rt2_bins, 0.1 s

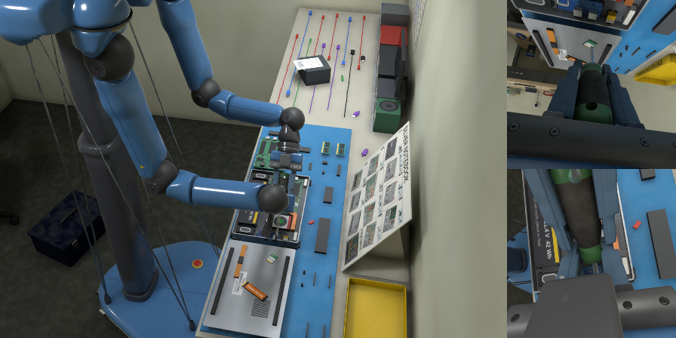R 475 -120 140, 0 66 -75, 100 -1 0, 27. L 475 -97 160, -1 -72 -69, 100 -1 0, 33. Base. Camera 618 -1194 1259, -15 73 -67, 98 19 -1

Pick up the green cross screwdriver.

0 128 128 128 128 128 128 137 128 128 128 128 128 128 190 128 128 128
